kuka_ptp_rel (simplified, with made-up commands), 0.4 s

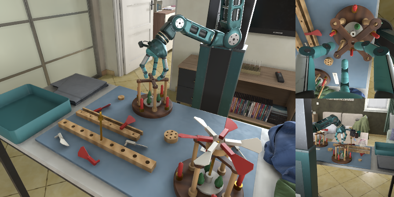R joints 48 -15 127 10 -65 168, 298 -212 200, 12 -8 -99, -80 59 -14, 50, tips 0 -34 152, 29 17 152, -28 16 152. Torso joints 836. Base. Camera 1016 177 566, -74 -43 -52, -51 86 1

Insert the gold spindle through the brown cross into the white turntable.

PTP_REL {A1 -11.09, A2 12.60, A3 -12.86, A4 -2.74, A5 3.43, A6 -2.73}
GRIP(47.8)
